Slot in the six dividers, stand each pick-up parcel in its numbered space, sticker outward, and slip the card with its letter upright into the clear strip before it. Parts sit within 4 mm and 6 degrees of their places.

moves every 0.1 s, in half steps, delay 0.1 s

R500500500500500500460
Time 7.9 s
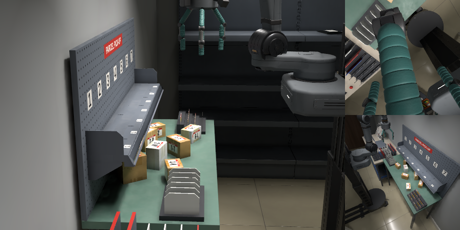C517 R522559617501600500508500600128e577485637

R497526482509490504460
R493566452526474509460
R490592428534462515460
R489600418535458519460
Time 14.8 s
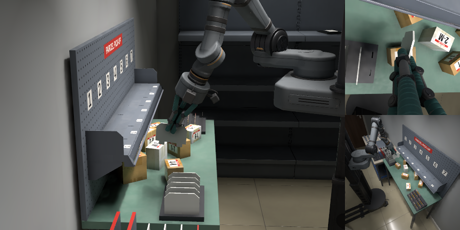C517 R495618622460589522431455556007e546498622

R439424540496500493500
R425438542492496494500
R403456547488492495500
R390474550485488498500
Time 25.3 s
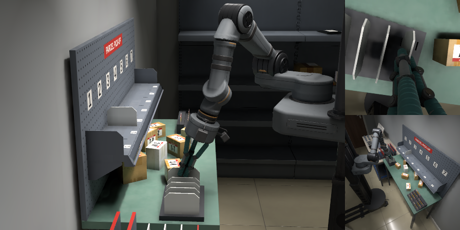C517 R506652600462592505424466555007e549528612

R462386498521514517500
R459378501517514510500
R457376502511510501500
R449380504503506497500
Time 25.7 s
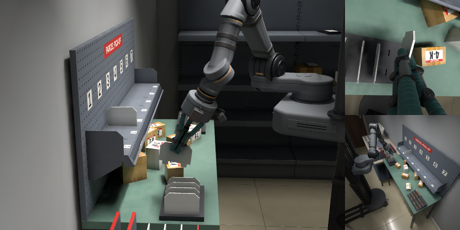C517 R498628600456588519432454557007e555514613

R438386503498504494500
R416406505494498493500
R396434507490494495500
R379466512488492495500
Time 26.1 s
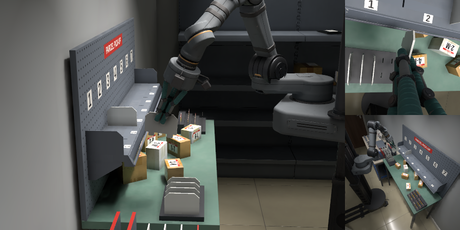C517 R484606601462591517430460559007e552512619

R373492515488488495500
R390512515487488498500
R412518511487490499500
R445514505492494500500
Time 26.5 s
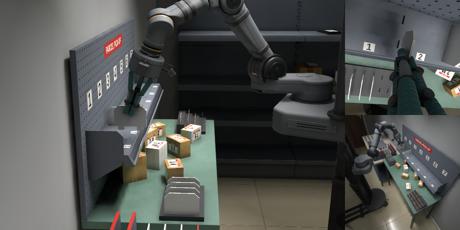C517 R459605604466594505423469557007e535522621

R472510504
R490506501
hold
hold
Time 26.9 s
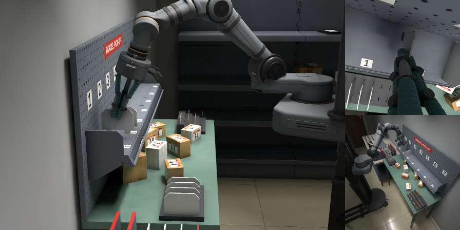C517 R454607604466594502422471556007e532525621

R500500500
hold
R496504499
R494506500
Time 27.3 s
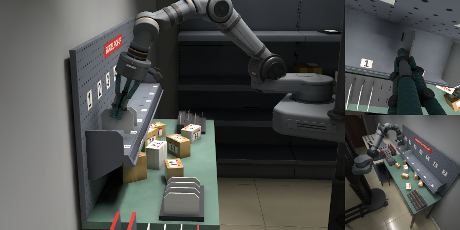C517 R453607604466594502422471556007e532525621

R492508500500498500500
R492508500
R492508502
R494510502
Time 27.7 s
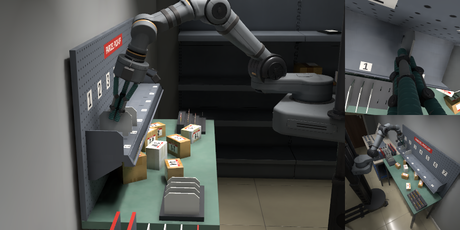C517 R452609604466594502422471555007e530527621

R494510502
R496510501
R498510501
R500510500
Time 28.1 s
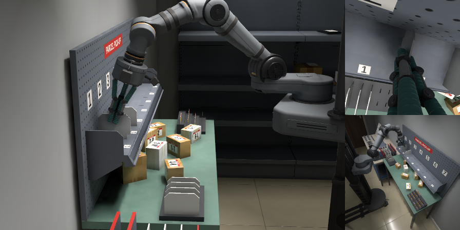C517 R451611604466594502422471555007e529528621

R499510498
R499512498
R500512500
R500508500
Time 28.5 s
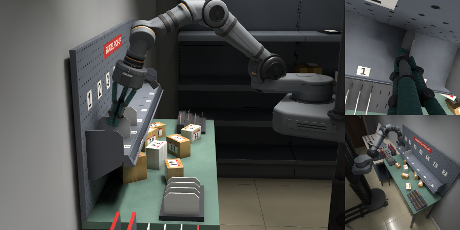C517 R451614604466594502422471555007e529529621

hold
hold
hold
R500500500500500500521
hold
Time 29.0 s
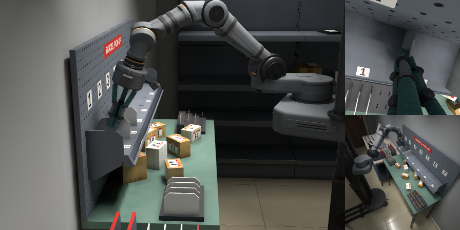C517 R451614604466594502422471555008e529529621

hold
hold
hold
hold
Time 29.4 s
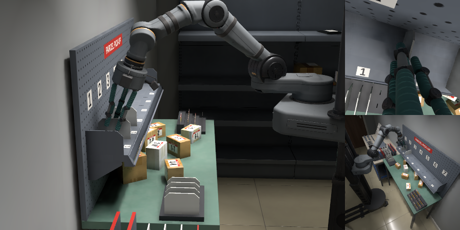C517 R451614604466594502422471555028e529529621

hold
hold
hold
hold
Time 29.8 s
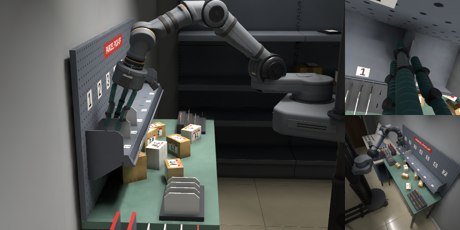C517 R451614604466594502422471555028e529529621

hold
R514464498
R530432496
R553436489503502503500
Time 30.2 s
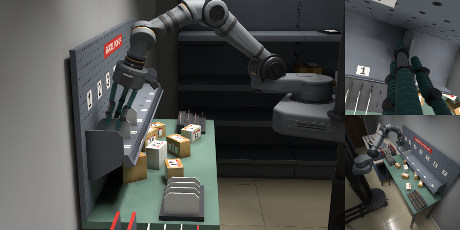C517 R452609604466594502422471555028e533525622

R570464482505504505500
R586506473507504502500
R599544468508504498500
R601572469505504496500
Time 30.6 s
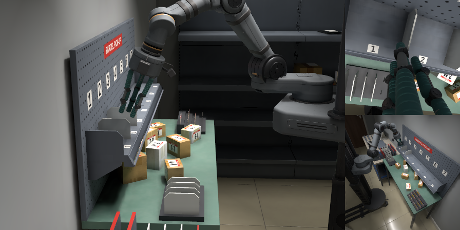C517 R469605600463593506424466556028e546516619

R597586474503502497500
R596592479
R596592481499500496500
R596590481497500497500
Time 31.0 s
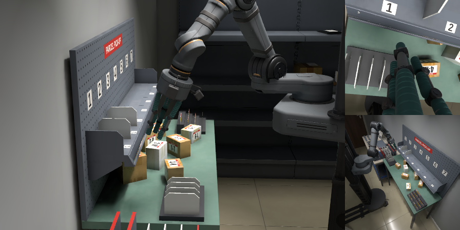C517 R490624594464593509424465555028e550516613

R591586482495498495500
R578578488493498496500
R559566494491498496500
R534548496
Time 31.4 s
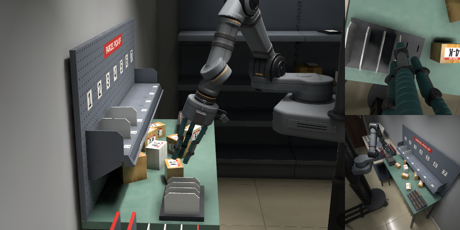C517 R508642591465593505423468555028e552522608

R512526499
R502512499
R500504500498500499500
hold
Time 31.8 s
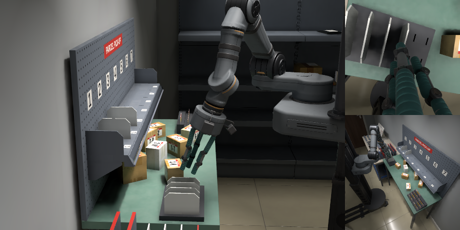C517 R511647590465594503422470555028e552525609

hold
hold
hold
R498500499
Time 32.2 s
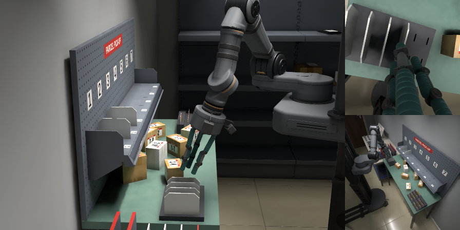C517 R511647590466594502422470555028e552525609

hold
hold
hold
R492524500
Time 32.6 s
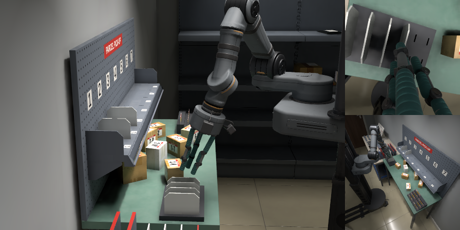C517 R510647590466594502422470555028e552525609

R485546500502500501500
R482554501
R484546501
R488532501
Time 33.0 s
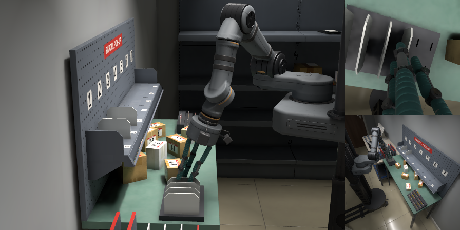C517 R507657590465594504422469555028e547535606

R494518502498500501500
R496508501
hold
hold
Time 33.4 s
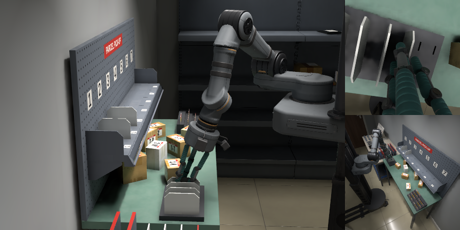C517 R506660590465594503423469555028e547537606

R500500500500500500472
hold
hold
hold
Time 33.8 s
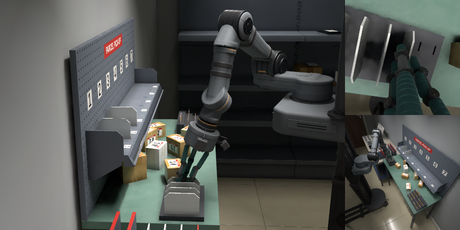C517 R506660590465594503423469555014e547537606

hold
hold
hold
hold
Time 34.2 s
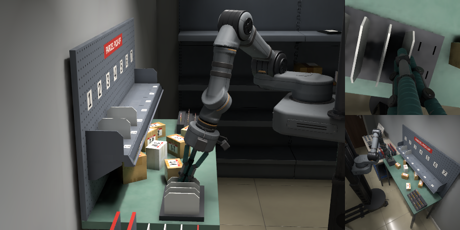C517 R506660590465594503423469555007e547537606

hold
hold
R500488500
R501474502
R495452510507504504500
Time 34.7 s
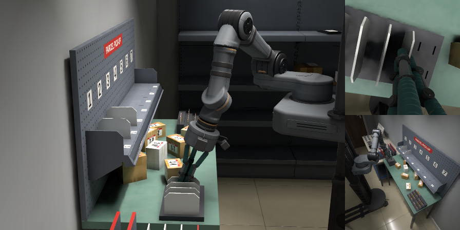C517 R506658591465594503423469555007e547535607

R488434524514506506500
R479422552518510505500
R470416577520512505500
R465412595516512499500
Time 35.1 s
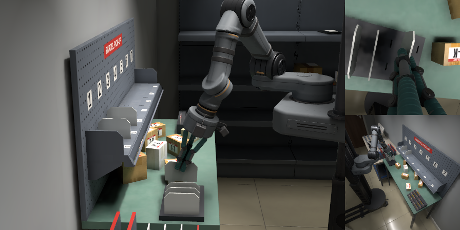C517 R502643599462592514427461556007e549522610

R465414597511510495500
R465416597508510491500
R466416599504508491500
R466418599500504492500
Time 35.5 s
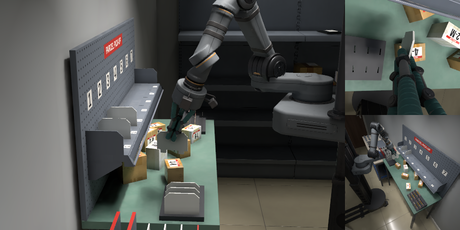C517 R496625619468592522429461559007e553512626

R460420601498502494500
R450428602495500495500
R441442600493498498500
R429462600492494500500
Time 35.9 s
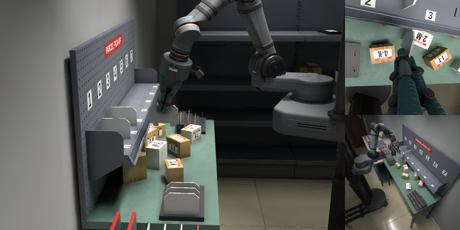C517 R486608641473595519428468561007e555510642

R418480598491492505500
R412494598491490507500
R412504594490488509500
R423512578490488509500
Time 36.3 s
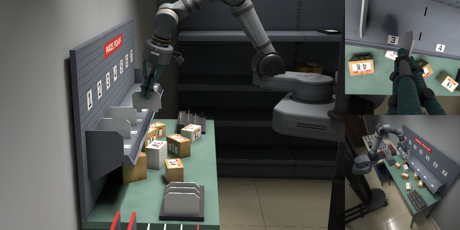C517 R469605662471595510424471559007e544517655

R436516560492490509500
R457516533496494507500
R478512510
R492506500501498502500
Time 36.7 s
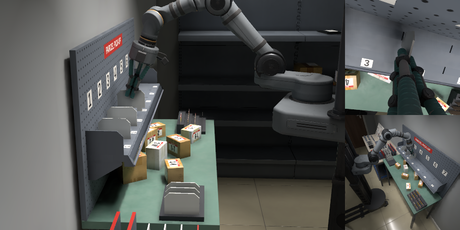C517 R457608673467594502422471556007e538523663

hold
hold
hold
hold
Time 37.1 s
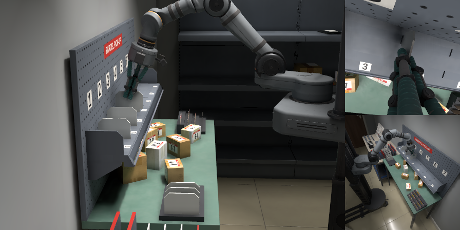C517 R457608673466594502422471555007e537523663

R499502498
R496506499501500502500
R494508500
R494510500
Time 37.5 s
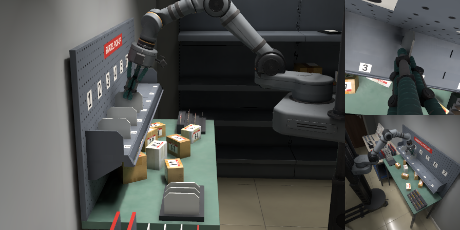C517 R456609673466594502422470555007e537524663

R496510499
R498510501
R500512500
R501512502
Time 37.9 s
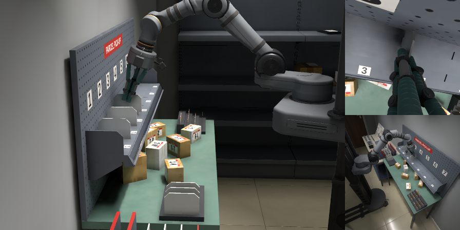C517 R455612673466594502422470555007e536525663

R500512500
R500512500
R500508500
hold
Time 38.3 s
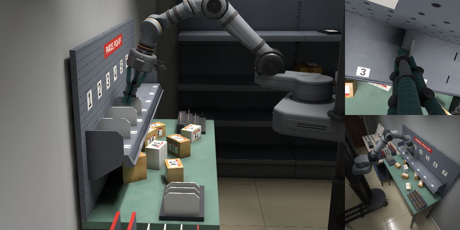C517 R455614673466594502422470555007e535525663

R499500498
hold
hold
R500500500500500500521
hold
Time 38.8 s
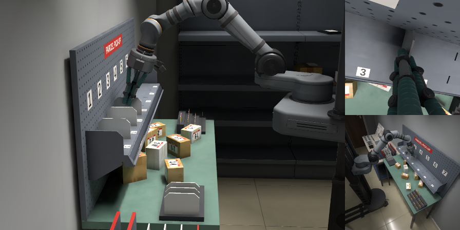C517 R455614673466594503422470555007e535525663

hold
hold
hold
hold
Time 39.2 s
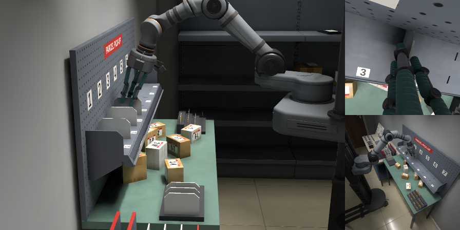C517 R455614673466594502422470555028e535525663

hold
hold
hold
R512466499
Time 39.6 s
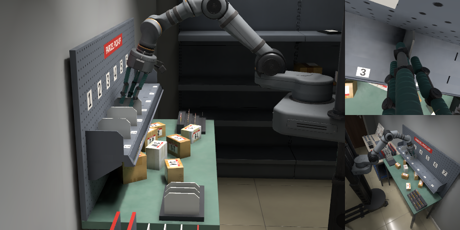C517 R455614673466594502422470555028e535525663

R527434494
R543434475502502499500
R551458452505504496500
R557492423507504494500
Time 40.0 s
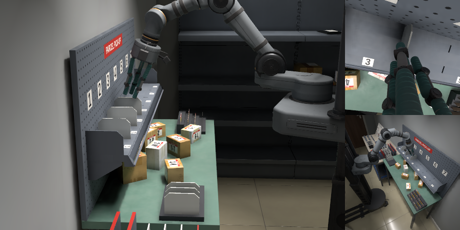C517 R462603669465594504423469556028e545517659

R564520405505504490500
R568538397505504490500
R564548398505504490500
R560556397
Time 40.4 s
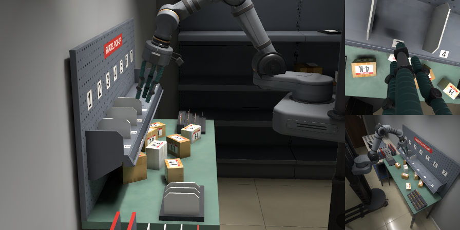C517 R476608649471595509423471557028e550512646

R552558398503502495500
R551558396
R549556394
R549556394498500501500
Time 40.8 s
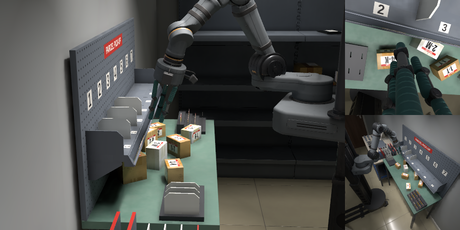C517 R488620627473596512423471557028e550513632

R551556396499498502500
R551554396497498503500
R553554395495498504500
R554554397493496504500
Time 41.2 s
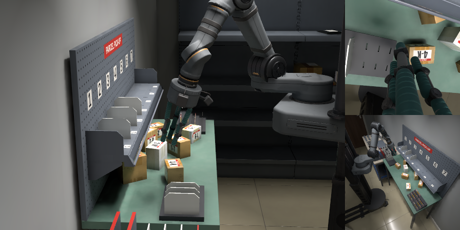C517 R498632604471595511423470556028e549516615

R553554402491496505500
R545548418491498505500
R534540436491498505500
R519530463
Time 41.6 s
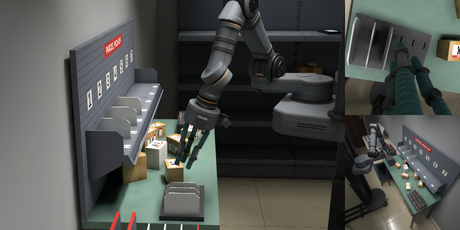C517 R508643584466594505422469555028e551524602

R507518488496500499500
R499508498
hold
R498500501
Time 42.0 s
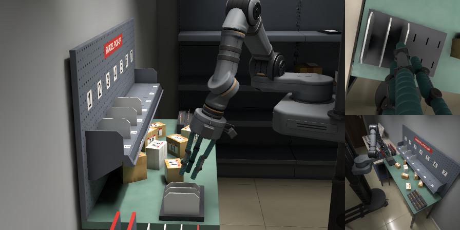C517 R510647581466594503422470555028e551526601

hold
hold
hold
hold
R501500502
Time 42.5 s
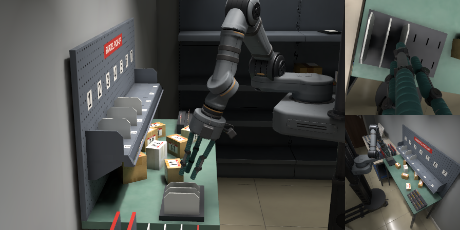C517 R510647581466594503422470555028e551526601

hold
hold
hold
R494524500
R485548500
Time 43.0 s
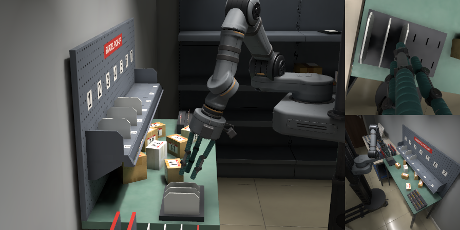C517 R510647581466594503422470555028e550527601

R482554501501500502500
R484546501
R490532501
R494518500
